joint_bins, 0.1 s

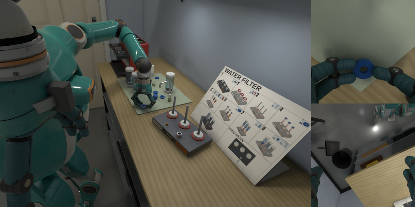R joints 101 109 -51 132 129 -104 -35, 260 -319 350, 0 0 -100, 0 100 0, 126, tips 0 -75 146, 12 74 147, -12 74 147. L joints 59 85 -69 129 -106 70 38, 329 305 20, 0 0 -100, 92 -40 0, 23, tips 0 22 129, 12 -18 131, -12 -18 131. Torso joints 468. Base. Camera 398 -478 571, -1 83 -56, 100 4 5

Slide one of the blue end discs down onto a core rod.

128 128 128 128 128 128 128 255 128 128 128 128 128 128 128 128 128 135 131 133 130 138 134 127 16 128 128 128 128 128 128 128 128 128 128 128 128 128
